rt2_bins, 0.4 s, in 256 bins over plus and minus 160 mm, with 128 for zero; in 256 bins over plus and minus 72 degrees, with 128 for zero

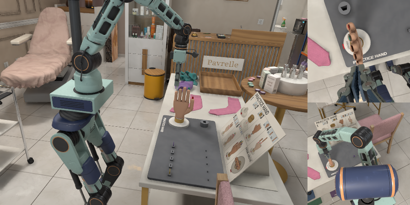R 451 200 264, -1 0 -100, -2 -100 0, 1. Base. Camera 497 -1003 693, -13 90 -42, 99 16 5

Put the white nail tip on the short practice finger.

0 127 128 121 129 127 128 255 128 128 128
